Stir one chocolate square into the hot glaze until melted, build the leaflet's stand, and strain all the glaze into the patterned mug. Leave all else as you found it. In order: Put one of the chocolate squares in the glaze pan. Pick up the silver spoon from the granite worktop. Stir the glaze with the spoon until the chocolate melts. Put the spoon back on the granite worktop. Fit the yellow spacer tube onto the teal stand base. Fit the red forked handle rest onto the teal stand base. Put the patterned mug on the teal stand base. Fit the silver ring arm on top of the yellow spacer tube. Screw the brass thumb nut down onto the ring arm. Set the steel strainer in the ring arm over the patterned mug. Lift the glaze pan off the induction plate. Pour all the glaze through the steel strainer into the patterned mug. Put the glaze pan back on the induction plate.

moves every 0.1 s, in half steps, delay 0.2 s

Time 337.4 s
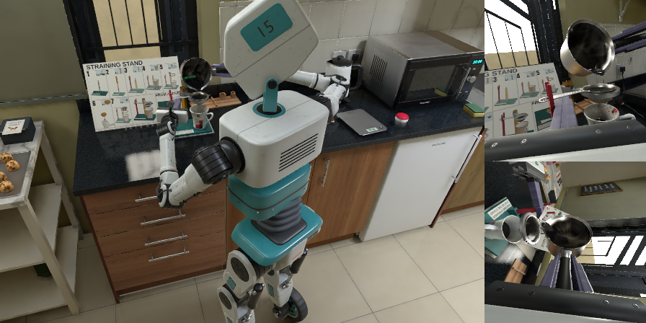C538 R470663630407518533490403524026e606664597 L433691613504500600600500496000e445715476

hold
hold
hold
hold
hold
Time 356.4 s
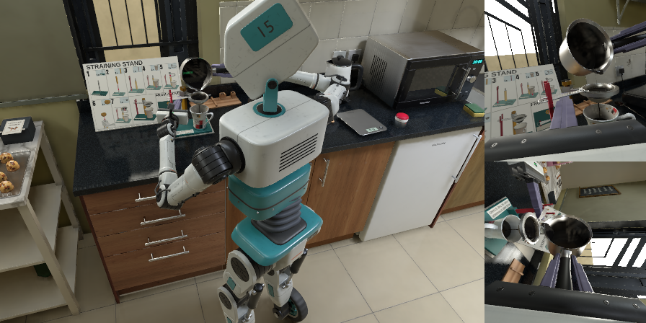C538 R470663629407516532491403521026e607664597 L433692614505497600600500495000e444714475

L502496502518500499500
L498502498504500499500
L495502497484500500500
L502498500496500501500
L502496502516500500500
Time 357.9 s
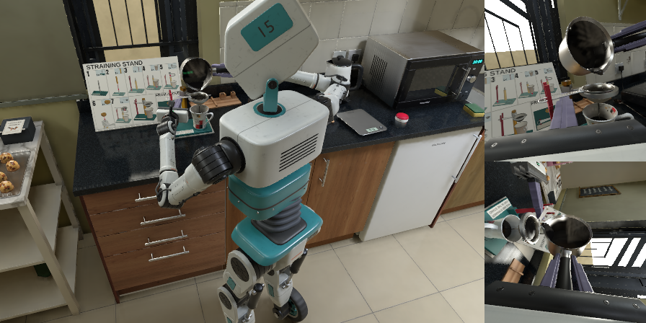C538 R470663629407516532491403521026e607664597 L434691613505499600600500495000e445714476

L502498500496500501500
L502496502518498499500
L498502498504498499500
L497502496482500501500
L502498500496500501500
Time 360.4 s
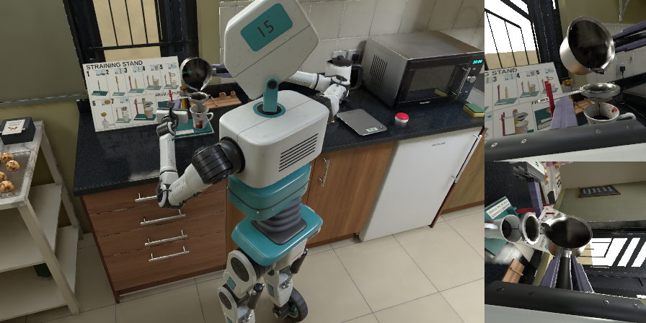C538 R470663629407515532491403521026e607664597 L433692613504500600600500496000e445715476

L502498500508500499500
L502496500512500500500
L502500500496502501500
L500502498480500501500
L500498498496500501500
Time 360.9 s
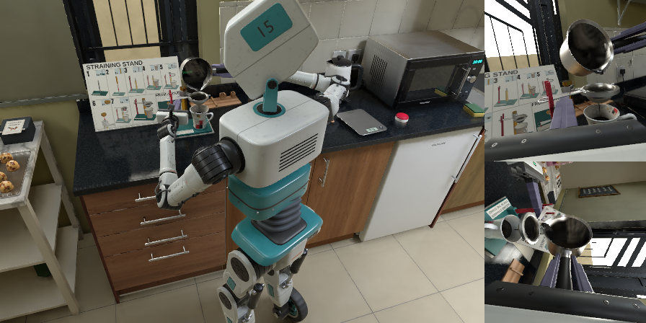C538 R470663629407515532491403521026e607664597 L433692613504496600600500496000e444715475

L500496500516500500500
R500496500 L498502500502500500500
L500502498484500500500
L502498500498500500500
L500496502518500499500
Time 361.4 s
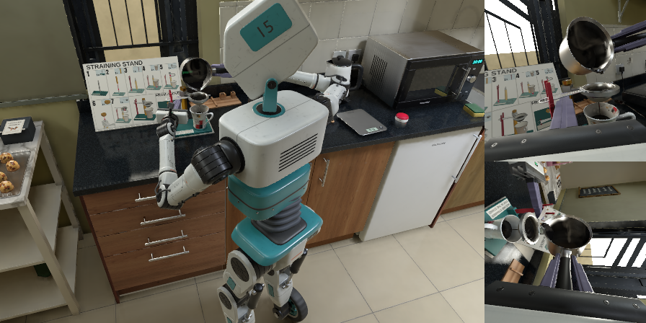C538 R470663629407516532491403521026e607664597 L433692613505501600600500495000e444714475

L498502498502500500500
L497502496482498501500
L502498498496498501500
R500496500500498502500 L502496502518500499500
L498502500504500499500
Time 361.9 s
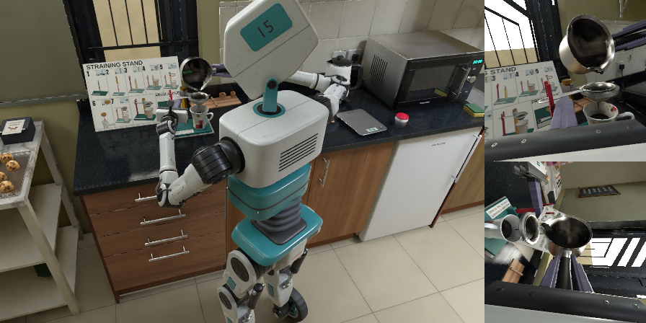C538 R470663629407515532491403521026e607664597 L433691613504503600600500496000e445714476

R500496500 L495502497482500501500
L502498498496500501500
L502496502518500499500
L498504500504500499500
L497502496484500500500
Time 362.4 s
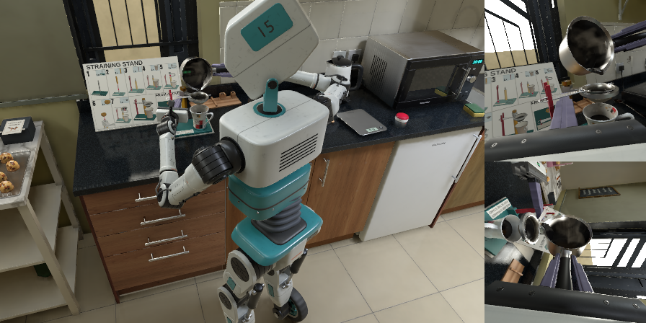C538 R470663629406516532491403521026e607664597 L434691613505500600600500495000e445714476

L502498498496500501500
L500494502518500499500
L498502500504500499500
L497502496482498501500
L502498498496498501500
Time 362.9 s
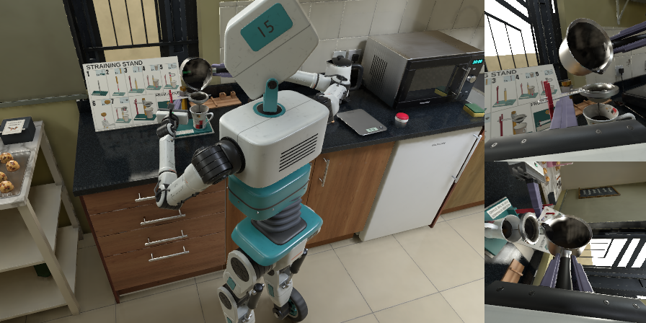C538 R470663629406516532491403521026e607664597 L433692613505498600600500495000e444714475

L500496502518500499500
L498504500504500499500
L497502496482500501500
L502498498496500501500
L500494502518500499500
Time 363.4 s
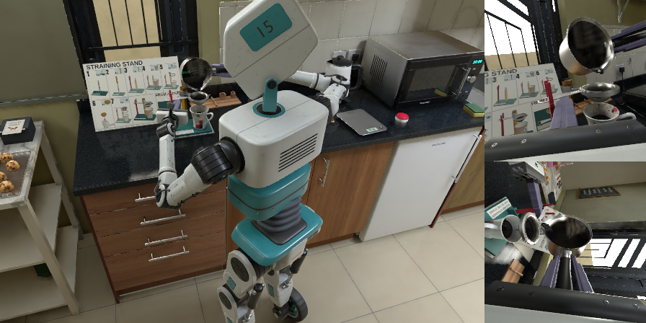C538 R470663629406516532491403521026e607664597 L433692613505501600600500495000e444714475

L498504500504500499500
L497502496482498501500
L502498498496500501500
L500496502518500499500
L496502501504500499500
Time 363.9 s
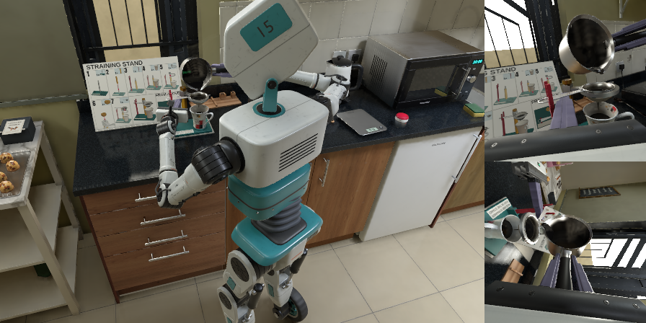C538 R470663629406516532491403521026e607664597 L433691613505503600600500495000e445714476

L497502496482498501500
L502498498496500501500
L502496502518500499500
L498502500504500499500
L497504496482500501500
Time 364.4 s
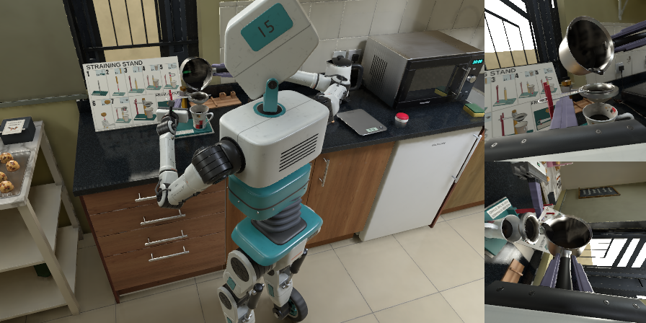C538 R470663629406516532491403521026e607664597 L434691613505497600600500495000e444714475

R502496500503500504500 L500498498496500501500
L500494502518500499500
R500498500500500502500 L500502500504500499500
L497504496482498501500
L500500498496498501500
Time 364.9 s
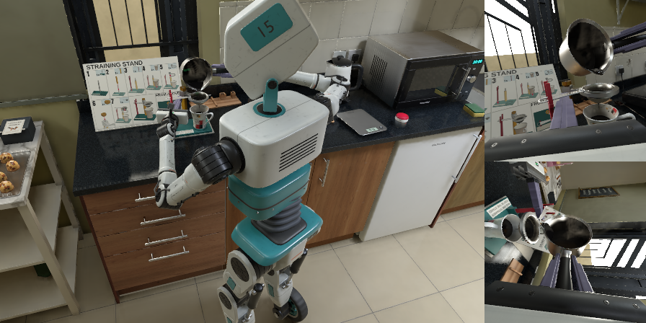C538 R470663629406515532491402520026e607664597 L433692613505497600600500495000e444714475

L500496502520500499500
L498500500512500498500
L496500499494498499500
L502500498490500501500
L502502498496500501500
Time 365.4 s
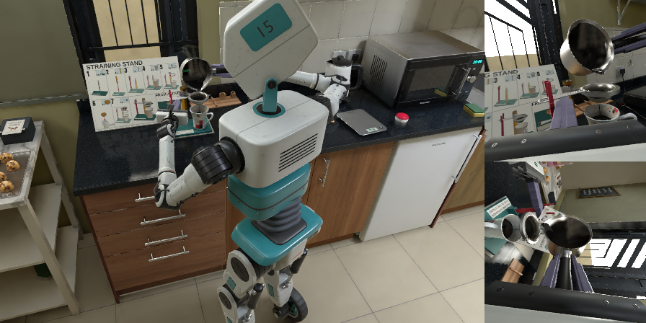C538 R470663629406515532491403520026e607664597 L433691613504497600600500496000e443714475

hold
L500498500
hold
hold
hold
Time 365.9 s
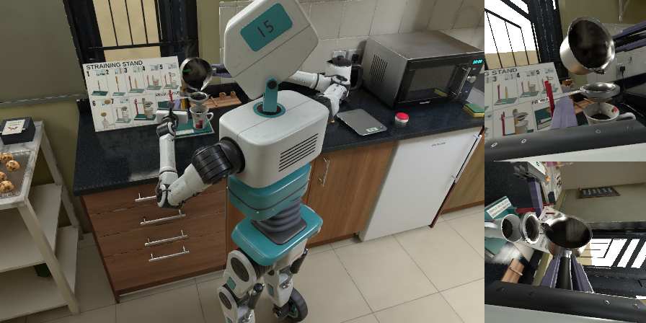C538 R470663629406515532491402520026e607664597 L433692613504500600600500496000e445714475

hold
hold
hold
hold
hold
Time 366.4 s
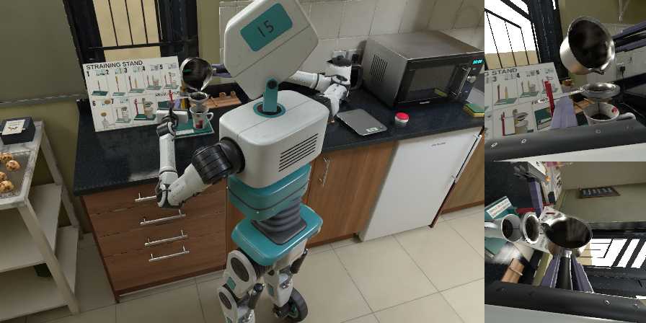C538 R470663629406515532491402520026e607664597 L433692613504500600600500496000e445714476

hold
hold
hold
R500496500 L502498500508500499500
R500496500503498504500 L502496500512500500500
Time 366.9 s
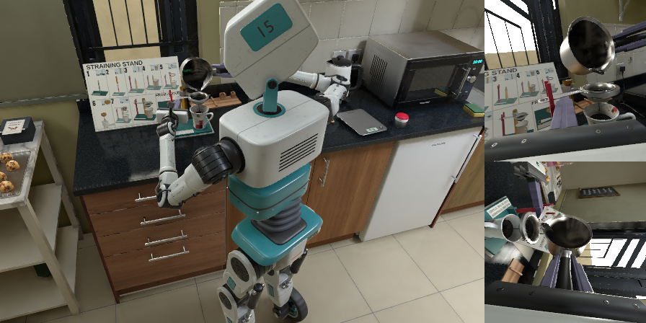C538 R470663629406515532491402520026e607664597 L433692613504500600600500496000e445714476

L500500500494500501500
R500498500503498504500 L500504498478500501500
R500498500503496504500 L500500498496500501500
R498498500503496504500 L500496500518500499500
R498496502503498504500 L498502500504500499500
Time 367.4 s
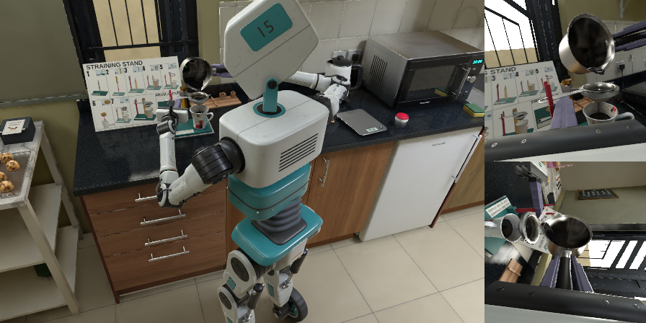C538 R470663629405513530492402518026e607664596 L434691613504502600600500496000e445714476

R500496500503498504500 L498502498482500501500
R502498500503498504500 L502498500496500501500
R500498500503498504500 L502496500518500499500
R498498500503498504500 L498502498504500499500
R500494500505498503500 L497502496484500500500
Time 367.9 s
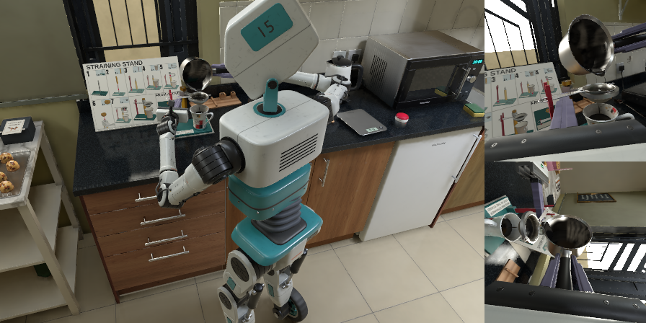C538 R470663630405511528493401516026e607664596 L434692613505500600600500495000e445714476

R502496500 L502498500496500501500
R500496500503498504500 L500496502518500499500
R498496500503496504500 L498502500504500499500
L497502496482498501500
R502496502503498504500 L502498498496498501500
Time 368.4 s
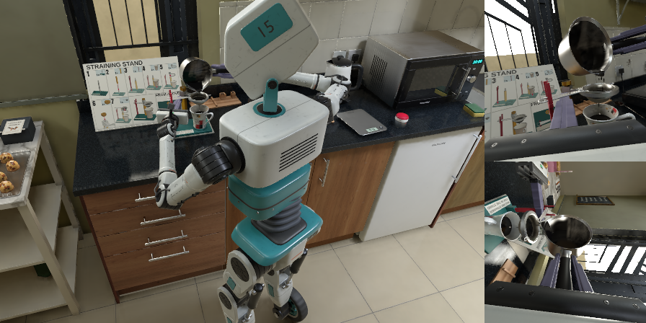C538 R469663629404509526494401512026e608663596 L433692613505498600600500495000e444714475

R500496502503498504500 L500496502518500499500
R498498500503498504500 L498502500504500499500
R500496500503498504500 L497502496482500501500
R502496500503498504500 L502498498496500501500
R500496502503498504500 L500496502518500499500
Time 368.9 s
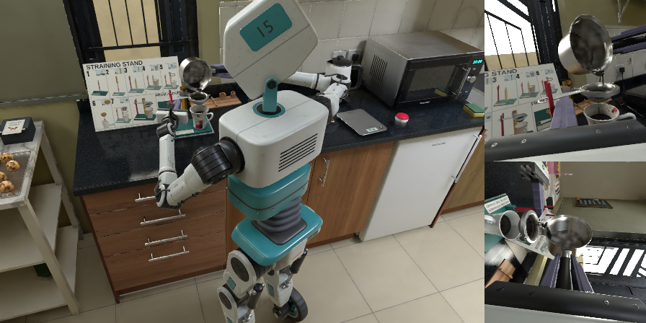C538 R469663629403508524495401510026e608663596 L433692613504501600600500496000e444714475

R498498500503498504500 L498504500504500499500
R500496500503498504500 L497502496482498501500
R502496500503496504500 L502498498496500501500
L500496502518500499500
R498496502503498504500 L496502501504500499500
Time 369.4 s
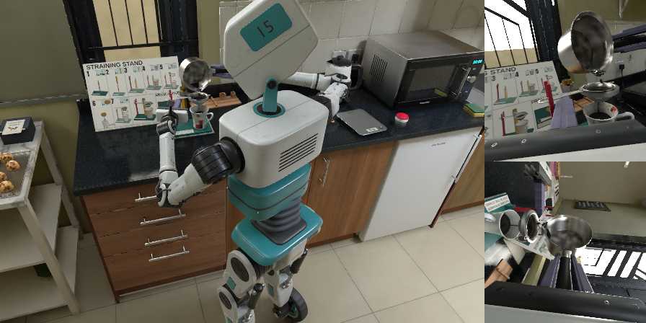C538 R469663629403506522496400507026e608662596 L434691613504503600600500496000e445714476

R500496500503498504500 L497502496482500501500
R502496500503498504500 L502498498496500501500
R500496500503498504500 L502496502518498499500
R498498500503496504500 L498504500504498499500
L497502496482500501500
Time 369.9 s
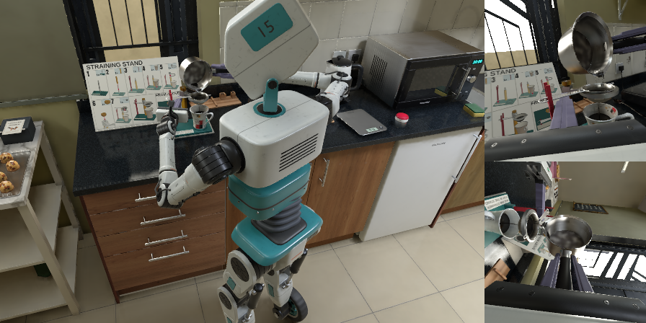C538 R469663629402504520497400505026e608660597 L434691613505499600600501495000e444714476

R503496504503498504500 L500498498496500499500
R500498502503498504500 L500496502518500499500
R498498500503496504500e496474503 L498504500504500499500e488498486
R500496500503496504500e496472503 L497502496482500501500e506500511
R504492501505498503500e502488500 L500496498496500501500
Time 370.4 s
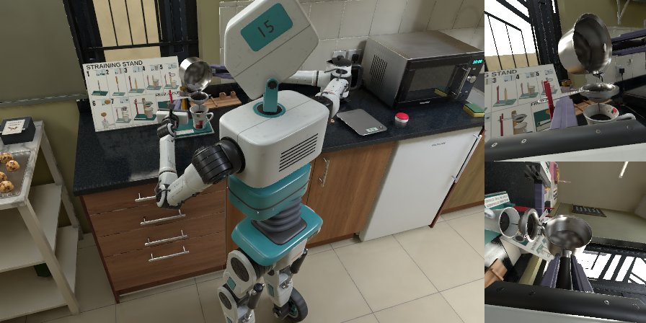C538 R468663629401502517499400502026e607654597 L433692613505498600600500495000e443714475

R502498500505500503500e502506500 L502496502518500499500e502504498
R500498500e502510500 L498504500504500499500e499498496
R502498498503500504500e504510499 L497504496482498501500e501494510
R504496497503500506500e502508498 L502498498496498501500
R504498497503500506500e504510497 L502494502518500499500e499504494
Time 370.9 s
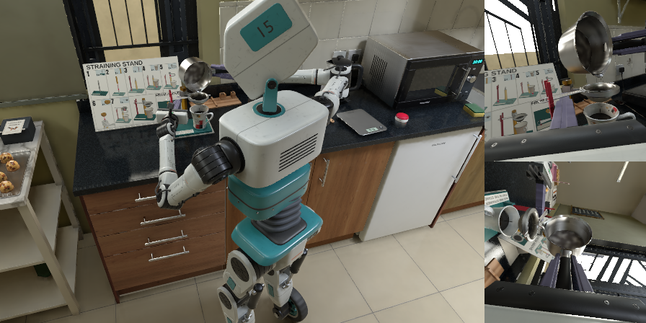C538 R469663629401500516500400499026e607654597 L433692613505501600600500495000e445714475

R502498498503500504500e504510497 L498502500504500499500e497500496
R502498498503500504500e502510498 L497502496482500501500e501496510
R504496497503500504500e502508498 L500498498496500501500
R504496497505498505500e502506498 L500496502520500499500
R502500498 L498502500512498500500
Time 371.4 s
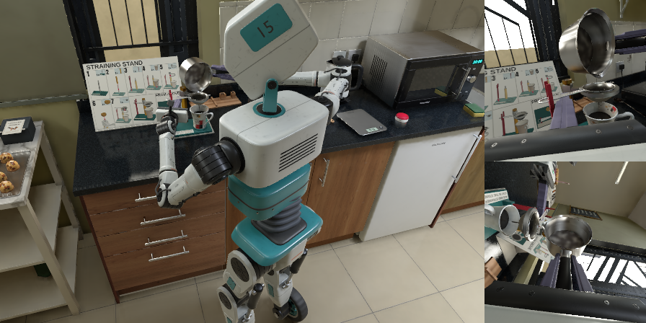C538 R469663629401497516502400496026e608656597 L433691613505503600600500495000e445714476

R500498498503500504500 L496500499494498501500
L500500498490500499500
hold
R500498500
hold
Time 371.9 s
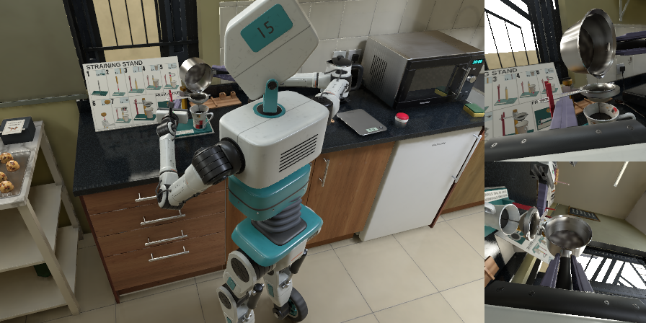C538 R470663628401495516504400493026e608657597 L433692613504500600600500496000e445715476

hold
hold
hold
R502496498 L502496500508500501500
R502498498503500504500 L502496502512500500500
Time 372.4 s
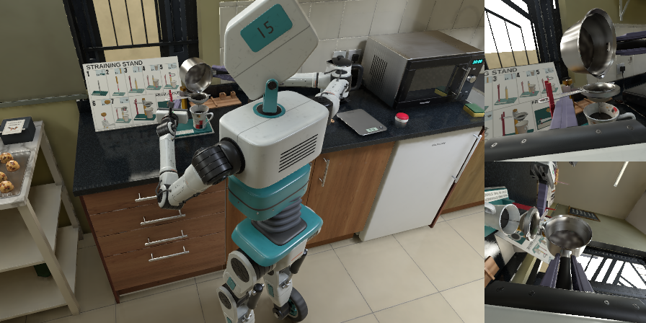C538 R470663628401495516504400493026e608657597 L433692613504500600600500496000e445715476

R504498497505500505500 L502500500496500501500
R504498497505500505500 L500502498480500501500
R503498495505500505500 L500498498496500499500
L500496500518500499500
R501498496503500504500 L498502498504500499500
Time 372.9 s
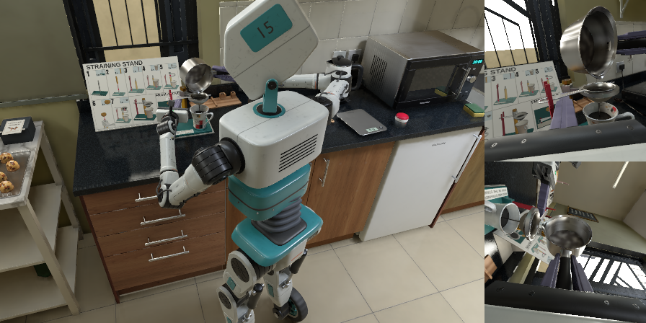C538 R470663628402492516506401490026e608658597 L433691613504503600600500496000e445715477

R501498496505500505500 L497502496482500501500
R504498497505500505500 L502498500496500501500
R504498497505500505500 L500496502518500499500e486494486
R501498496e504510497 L498502500504500499500
R501496496503500504500 L497502496482498501500
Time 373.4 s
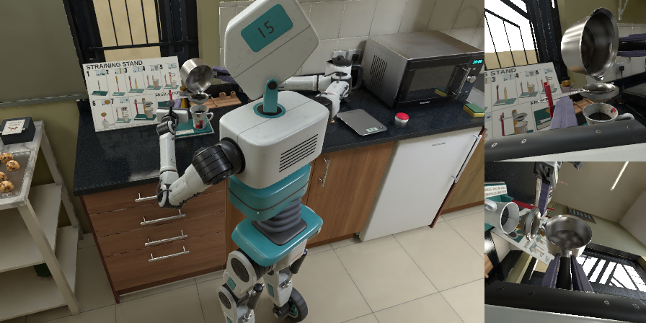C538 R471663627402489515509401485026e609659596 L434691613505499600600500495000e445715476

R504496497505500505500 L502500500496500501500
R504496497505500505500 L500496502518500499500
R499498496503500504500 L496502499504500499500
R501496496503500506500 L497502496482500501500
R503496495505500505500 L502498500496500501500
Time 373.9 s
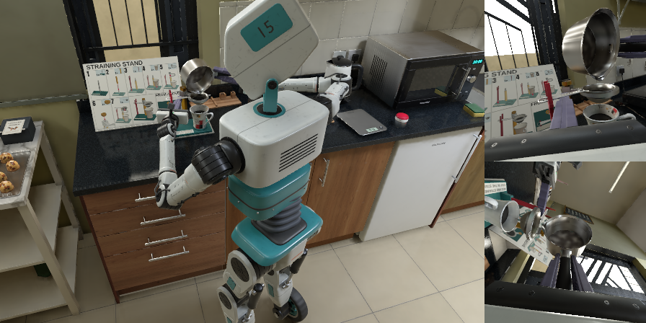C538 R471663626402486515511402482026e609661596 L433692614505497600600500495000e444714475

R504498497505500503500 L502496502518500499500
R501498496505500503500 L498504498504500499500
R501498496503500506500 L497502496482498501500
L502498500496498501500
L500496502518500499500
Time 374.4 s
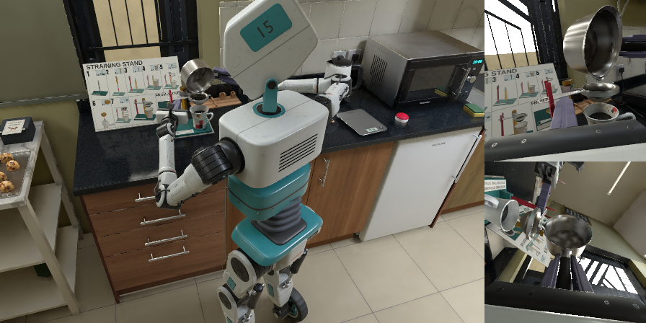C538 R472663625403483514514404478026e609662596 L433692613505503600600500495000e445714476

L498504498504500499500
L497502496482500501500
L502498500496500501500
R502498500500500502500 L500494502518500499500
R500498500 L498504498504500499500
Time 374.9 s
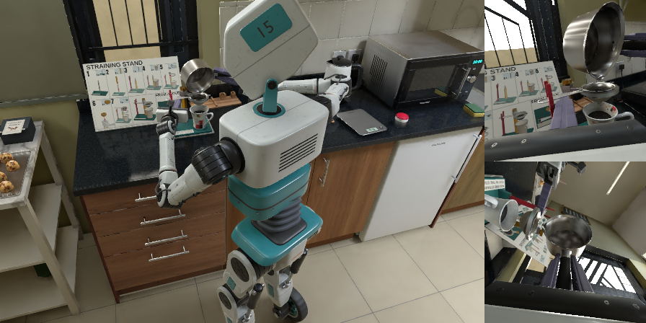C538 R472663625403483514514404478026e609662596 L434691613505502600600500495000e444714476

L497504496482500501500
L502498500496500501500
L500494502518498499500
L498504500504498499500
L497504496482500501500
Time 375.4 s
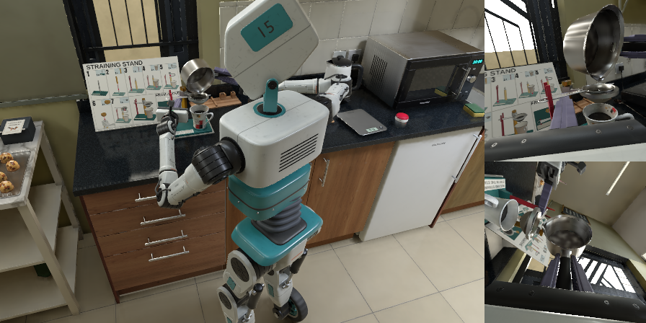C538 R472663625403483514514404477026e609662596 L433691613504497600600500496000e444714475

L502498498496500501500
L500496502518500499500
L498502500504500499500
L497502496482500501500
L502498498496500501500
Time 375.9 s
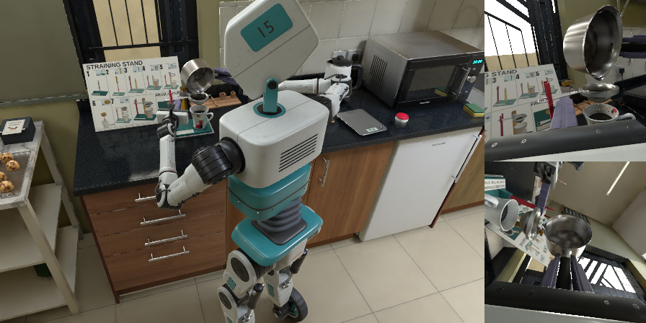C538 R472663625403483514514404477026e609662596 L433692613504497600600500496000e444714475

L500496502518500499500
L498504500504500499500
L497502496482498501500
L502498498496500501500
L502496502518500499500
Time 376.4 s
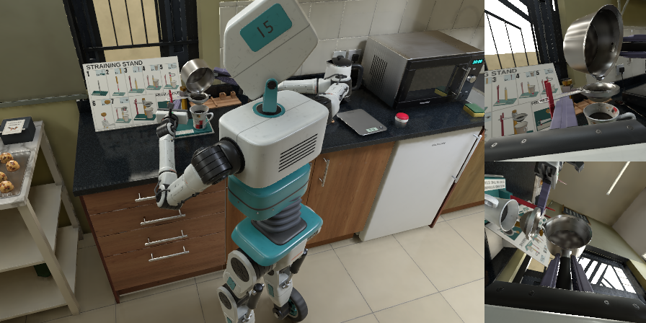C538 R472663625403483514514404477026e609662596 L433692613505501600600500495000e444714475

L496502501504500499500
L497502496484500500500
L502498498496500501500
L502496502518500499500
L498502500512498498500
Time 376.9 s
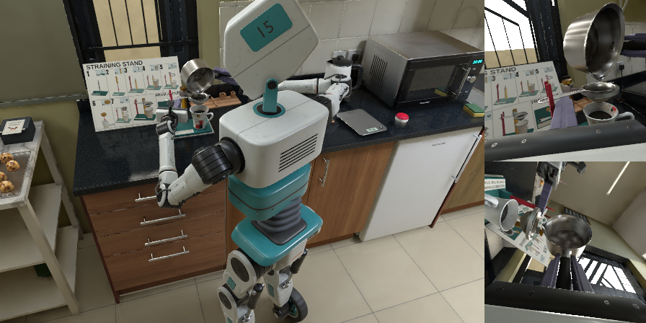C538 R472663625403483514514404477026e609662596 L433691613505503600600500495000e445714476

L496500499494498501500
L500500498490500501500
hold
hold
hold
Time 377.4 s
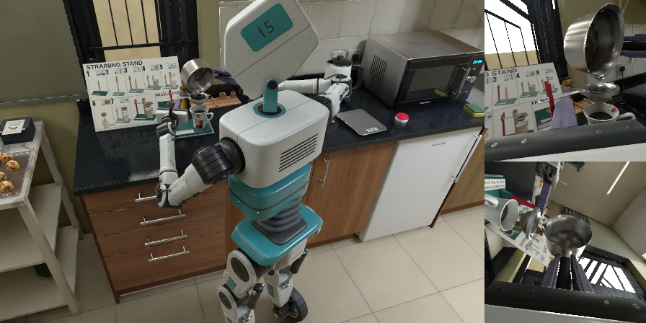C538 R472663625403483514514404477026e609662596 L433692613504500600600500496000e445715476

hold
hold
hold
hold
hold
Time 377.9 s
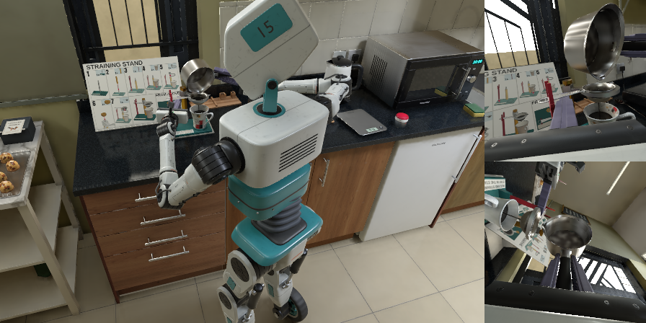C538 R472663625403483514514404477026e609662596 L433692613504500600600500496000e445715476

hold
hold
hold
hold
hold
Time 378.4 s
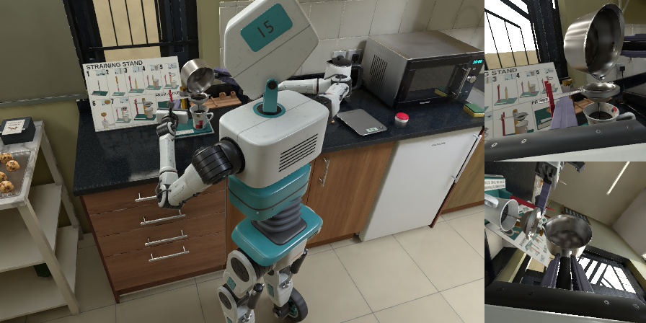C538 R472663625403483514514404477026e609662596 L433692613504500600600500496000e445715476

hold
hold
hold
hold
hold
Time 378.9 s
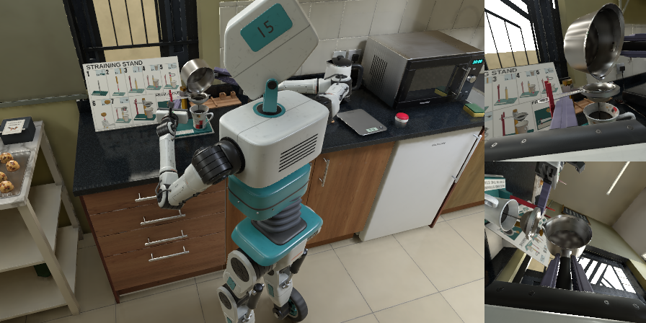C538 R472663625403483514514404477026e609662596 L433692613504500600600500496000e445715476

hold
hold
hold
hold
hold
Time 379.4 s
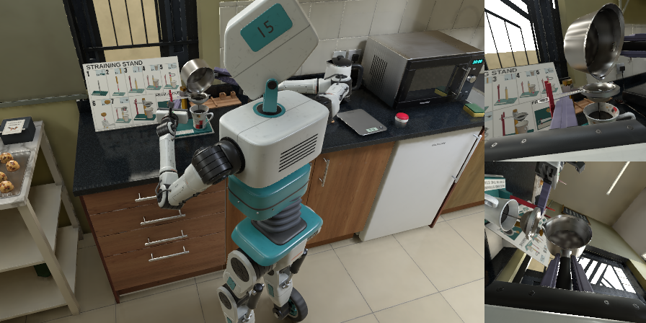C538 R472663625403483514514404477026e609662596 L433692613504500600600500496000e445715476

hold
hold
hold
hold
hold
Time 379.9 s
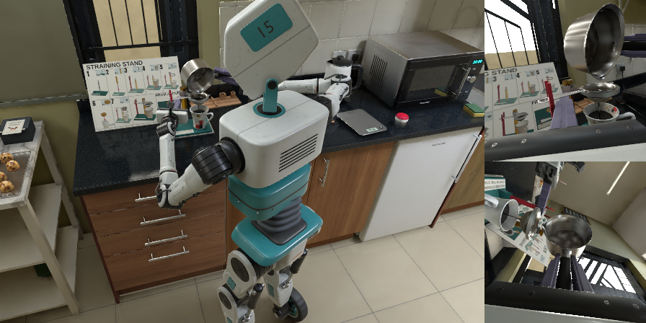C538 R472663625403483514514404477026e609662596 L433692613504500600600500496000e445715476

hold
hold
hold
hold
hold
